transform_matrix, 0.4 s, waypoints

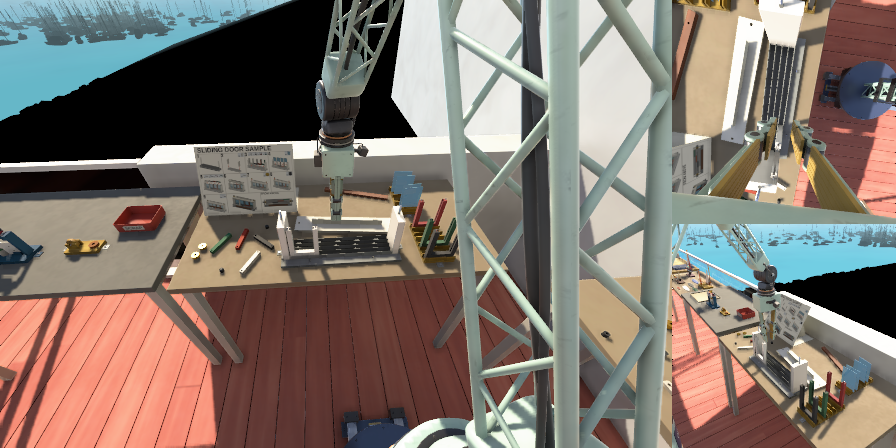R 691 164 243, 1 1 -100, -100 -1 -1, 31. Base. Camera 62 205 783, 72 -5 -69, -7 -100 0
matrix: 0.007 -1.000 0.012 0.691 -1.000 -0.007 0.011 0.164 -0.010 -0.012 -1.000 0.243; gripper: 0.031
base: 0.000 0.000 0.000

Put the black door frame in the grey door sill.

matrix: 0.006 -1.000 0.006 0.678 -1.000 -0.006 0.000 0.013 0.000 -0.006 -1.000 0.256
